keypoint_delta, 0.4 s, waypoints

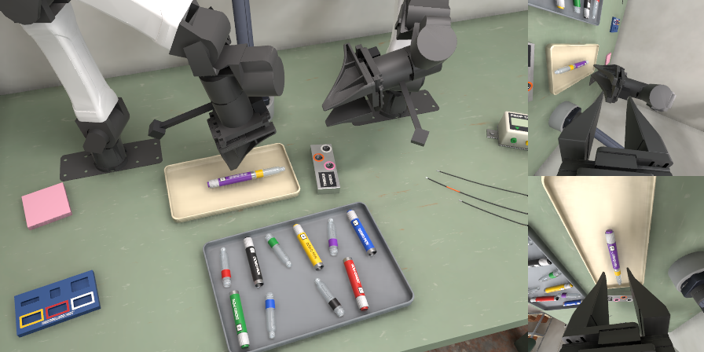R -71 643 553, 24 97 4, -30 3 95, 35. L 102 537 555, -95 24 -21, -21 -97 -15, 40. Camera 714, -1 78 62, 100 1 0

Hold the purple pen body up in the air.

R497516499500501500500501500
